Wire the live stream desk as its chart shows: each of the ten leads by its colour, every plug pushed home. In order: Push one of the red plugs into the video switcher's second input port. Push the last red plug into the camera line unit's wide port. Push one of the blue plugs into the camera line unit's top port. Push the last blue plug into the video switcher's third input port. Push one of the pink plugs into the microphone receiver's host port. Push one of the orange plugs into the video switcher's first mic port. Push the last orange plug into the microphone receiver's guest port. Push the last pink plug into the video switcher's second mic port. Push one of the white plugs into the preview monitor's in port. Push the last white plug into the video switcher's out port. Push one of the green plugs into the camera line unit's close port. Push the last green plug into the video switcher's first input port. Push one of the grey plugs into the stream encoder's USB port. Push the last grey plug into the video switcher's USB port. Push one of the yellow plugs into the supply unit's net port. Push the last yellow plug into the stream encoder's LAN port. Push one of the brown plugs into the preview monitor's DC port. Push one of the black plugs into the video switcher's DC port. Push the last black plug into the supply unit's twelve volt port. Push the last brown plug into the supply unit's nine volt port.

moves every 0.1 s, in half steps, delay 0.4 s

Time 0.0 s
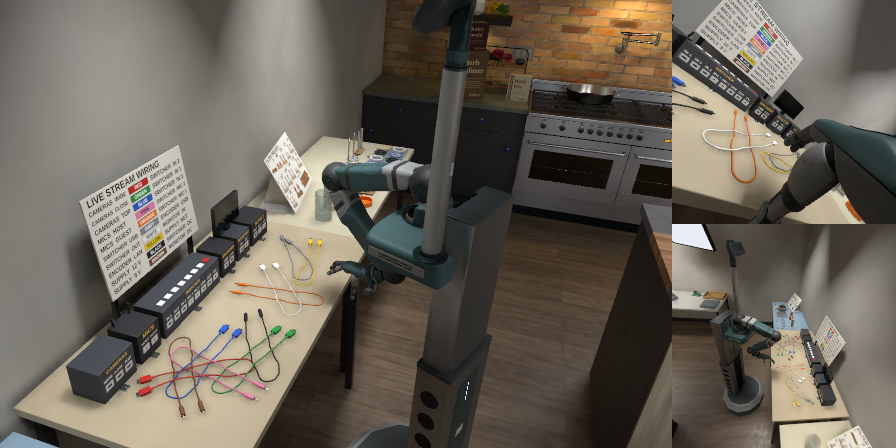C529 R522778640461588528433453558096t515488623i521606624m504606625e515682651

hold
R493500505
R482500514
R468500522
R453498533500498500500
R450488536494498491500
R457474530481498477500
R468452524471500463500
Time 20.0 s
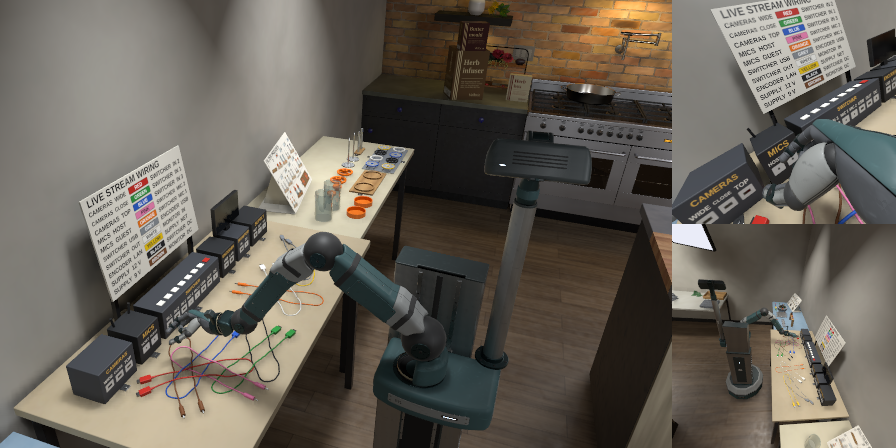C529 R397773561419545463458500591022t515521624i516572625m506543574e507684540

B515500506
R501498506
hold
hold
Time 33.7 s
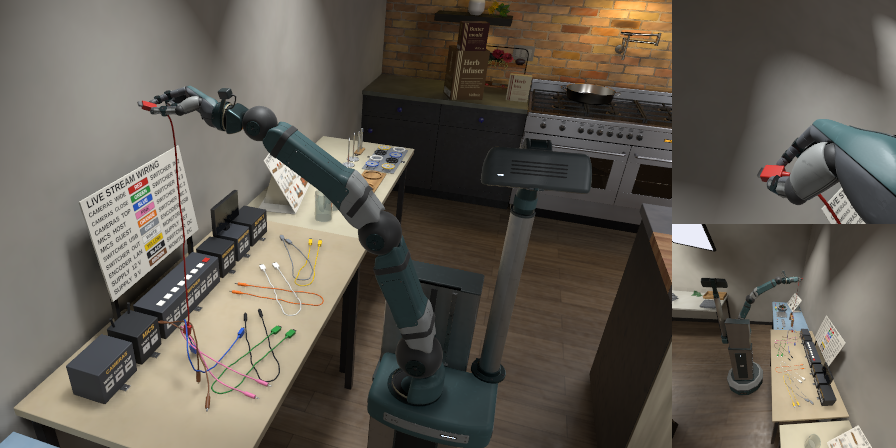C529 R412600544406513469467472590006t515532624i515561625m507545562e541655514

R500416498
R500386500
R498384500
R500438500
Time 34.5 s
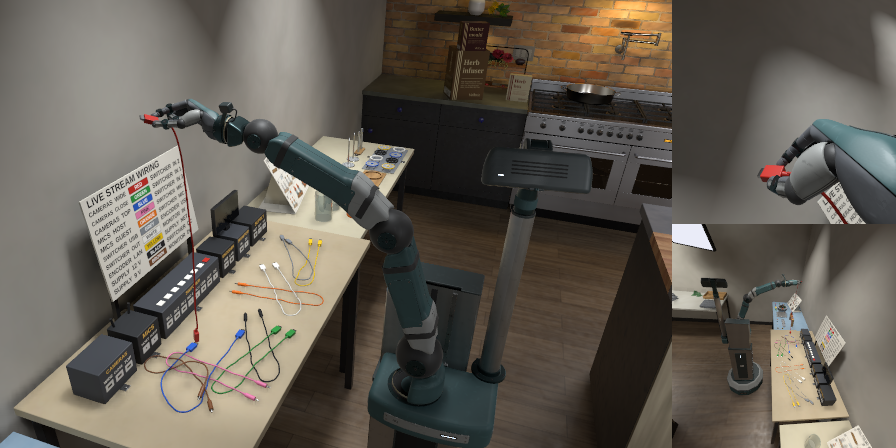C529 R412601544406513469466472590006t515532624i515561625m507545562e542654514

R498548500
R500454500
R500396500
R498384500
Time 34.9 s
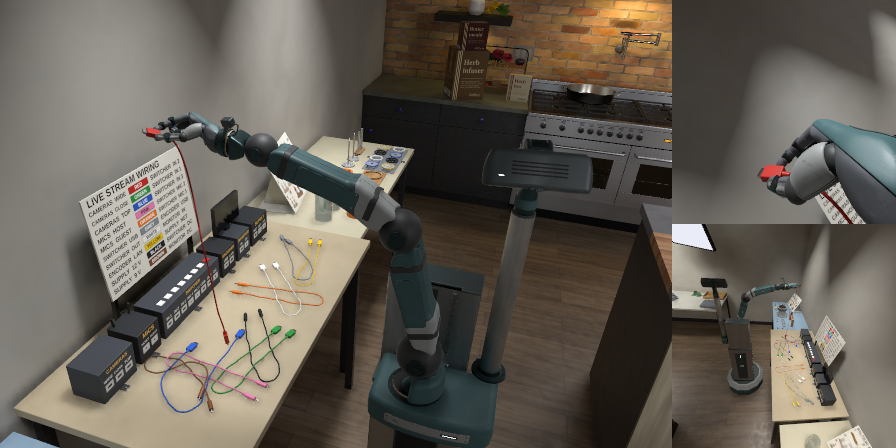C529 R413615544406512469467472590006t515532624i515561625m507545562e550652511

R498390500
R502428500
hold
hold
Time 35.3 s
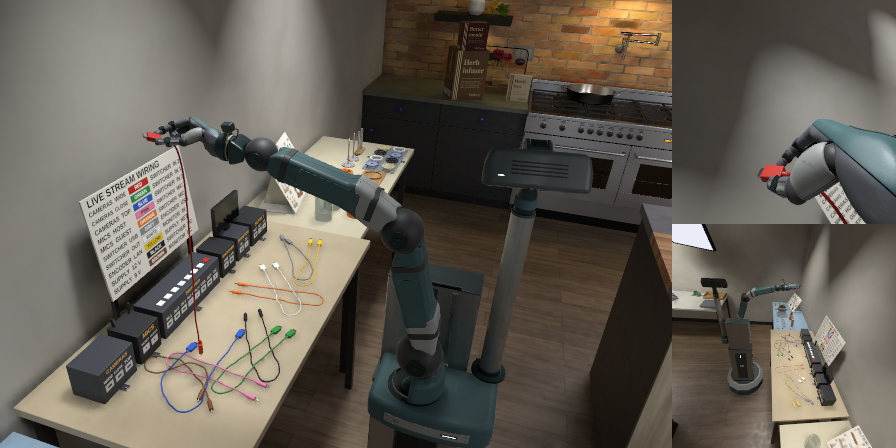C529 R412611544406512469467472590006t515532624i515561625m507545562e548652512

R502498500
hold
hold
hold
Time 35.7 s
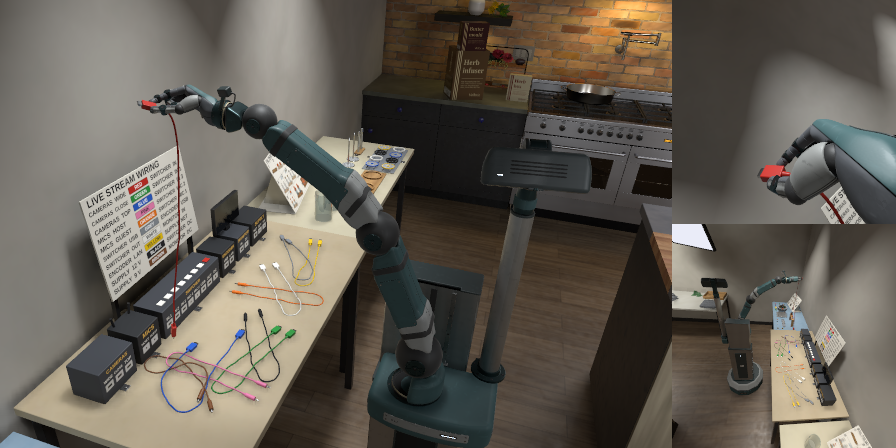C529 R412596544406513469466472590006t515532624i515561625m507545562e537656515

hold
hold
hold
hold
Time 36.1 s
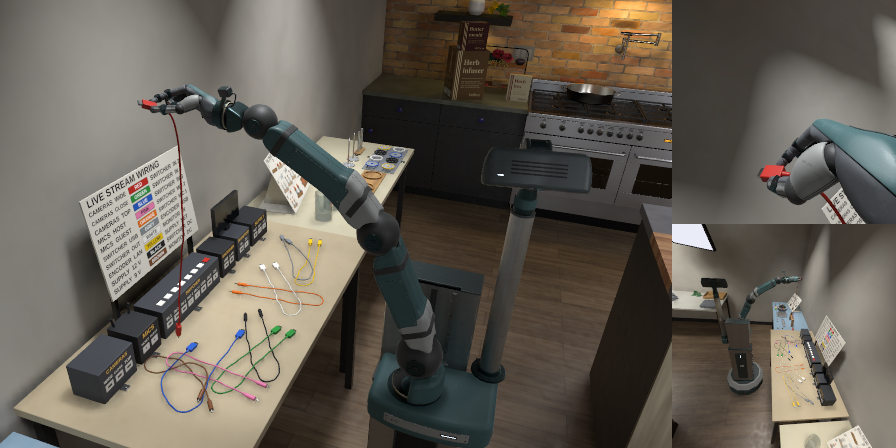C529 R412596544406513469467472590006t515532624i515561625m507545562e537656515

hold
hold
hold
hold
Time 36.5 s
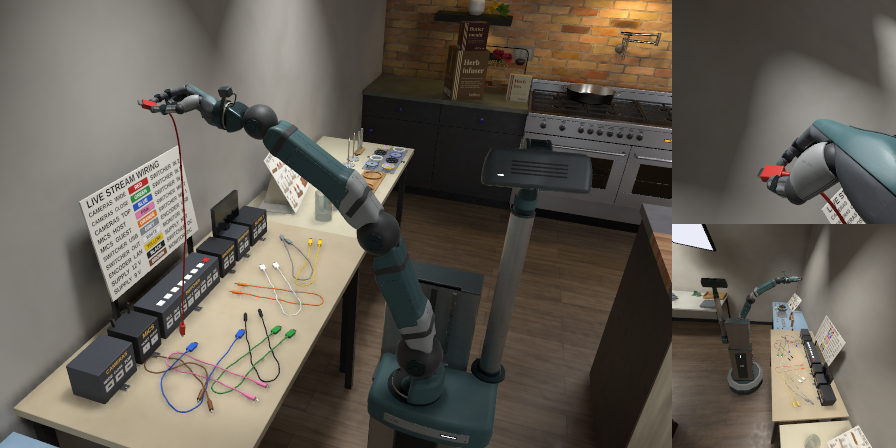C529 R412596544406513469467472590006t515532624i515561625m507545562e537656515

hold
hold
hold
hold
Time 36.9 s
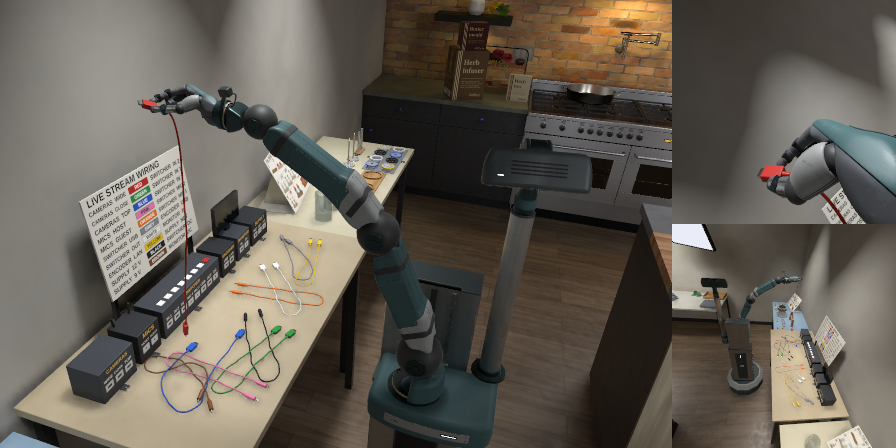C529 R412596544406513469467472590006t515532624i515561625m507545562e537656515

hold
hold
hold
hold
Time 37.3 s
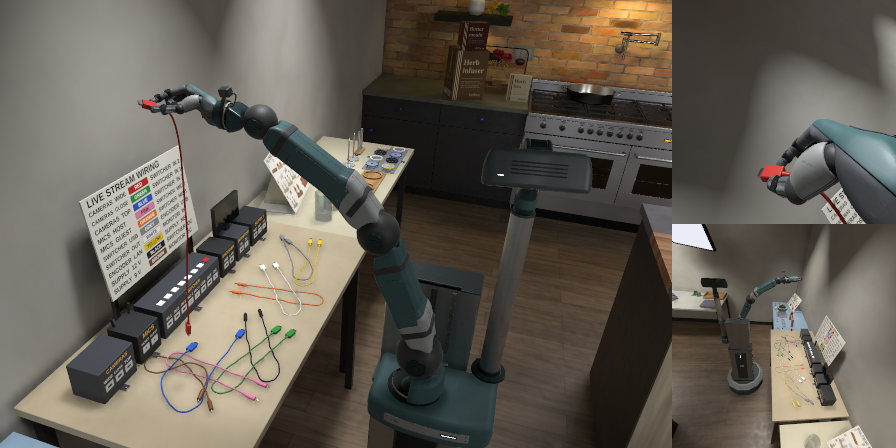C529 R412596544406513469467472590006t515532624i515561625m507545562e537656515

hold
hold
hold
hold
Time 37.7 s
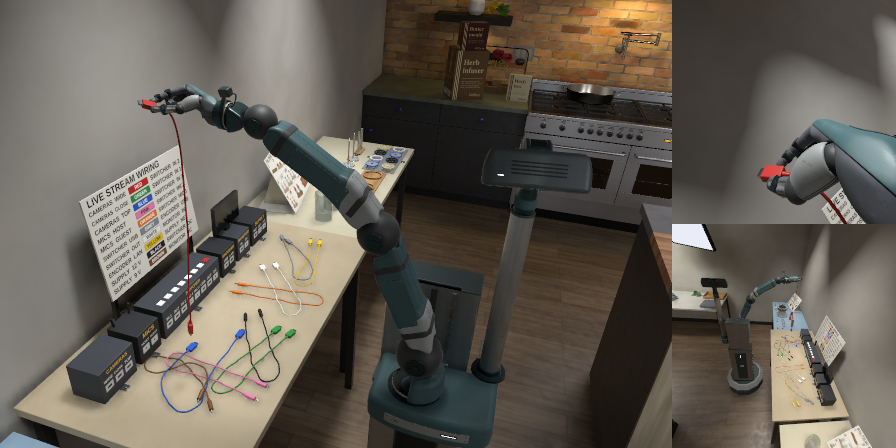C529 R412596544406513469467472590006t515532624i515561625m507545562e537656515

hold
hold
hold
hold
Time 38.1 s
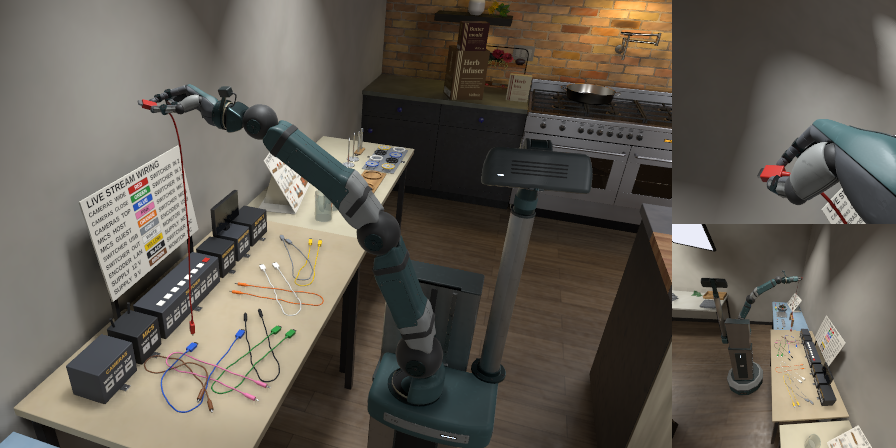C529 R412596544406513469467472590006t515532624i515561625m507545562e537656515

hold
hold
hold
hold
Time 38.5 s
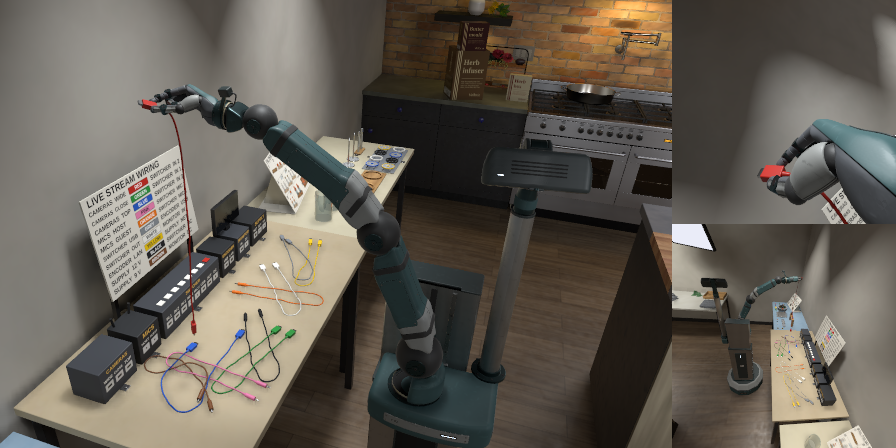C529 R412596544406513469467472590006t515532624i515561625m507545562e537656515

hold
hold
hold
hold
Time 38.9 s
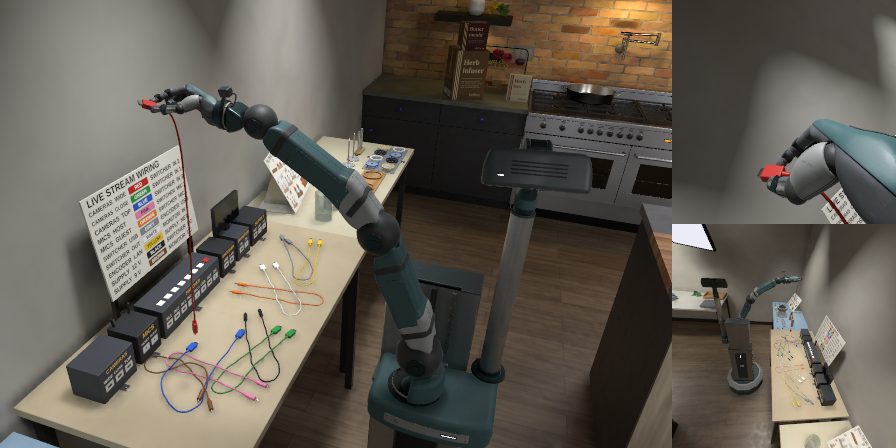C529 R412596544406513469467472590006t515532624i515561625m507545562e537656515

hold
hold
hold
B501500499
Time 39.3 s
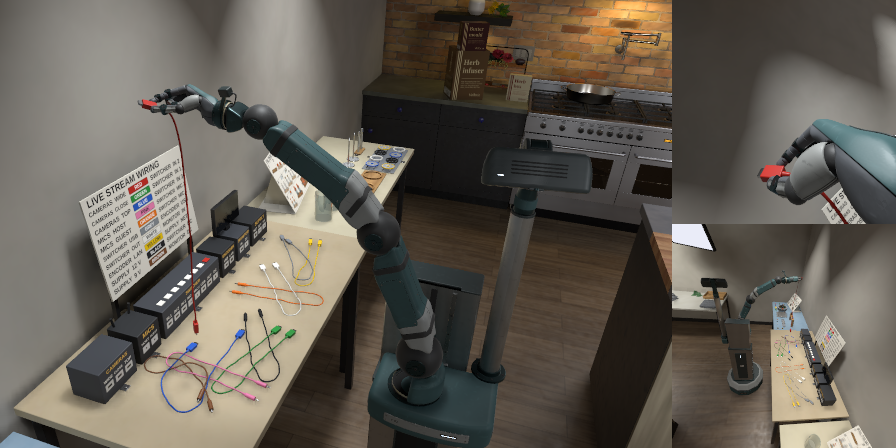C529 R412596544406513469467472590006t515532624i515561625m507545562e537656515

B507500496
B518500490
B529500483
B539499477
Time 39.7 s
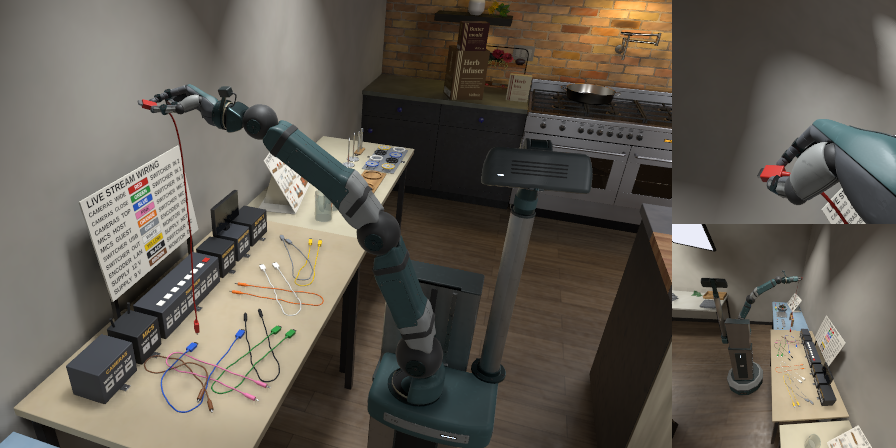C529 R412596544406513469467472590006t515532624i515561625m507545562e537656515

B548499471
R500500502 B555498467
R498500498 B561498463
B564498462
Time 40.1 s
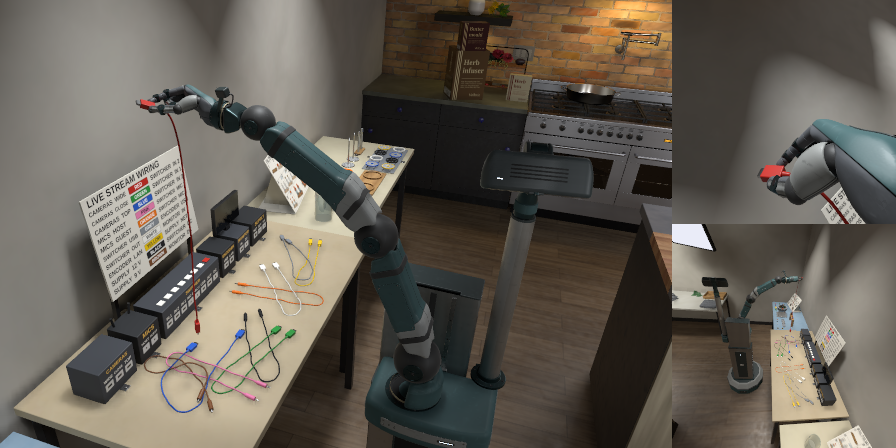C529 R411596542405512472469472591006t515532624i515561625m507545562e535656510

B567498460
B567498458
B565498459
B561498462
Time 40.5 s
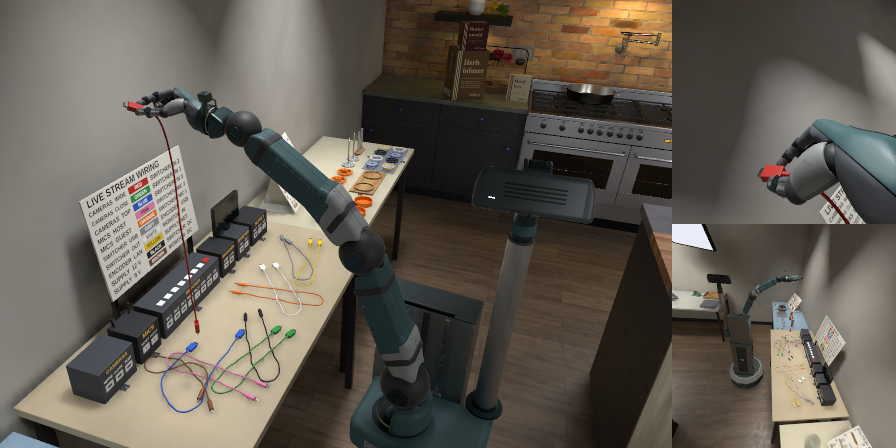C529 R406595537403512482479472594006t515532624i515561625m507545562e526656492

B555498466
B548498470
B539499477
B529499484
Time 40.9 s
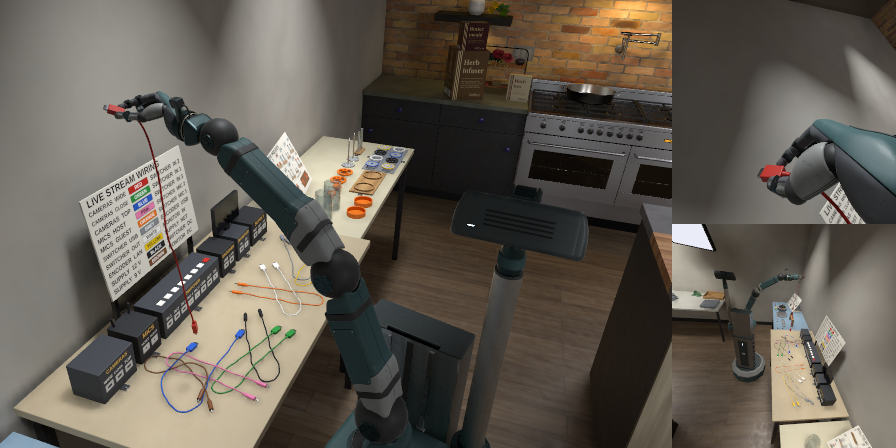C529 R398596530401513494490472595006t515532624i515561625m507545562e512656471

R502500502 B518500489
B508500495
B501500493
B499500484
